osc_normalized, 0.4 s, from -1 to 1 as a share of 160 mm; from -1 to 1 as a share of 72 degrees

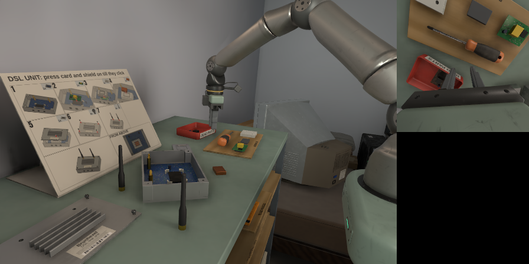R 591 -291 65, 1 0 -100, -55 84 -1, 35. Base. Camera 228 651 322, 39 -88 -28, -91 -42 4

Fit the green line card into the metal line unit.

[-0.532, 0.259, -0.009, -0.002, 0.000, 0.567, 0.37, 0.000, 0.000, 0.000]
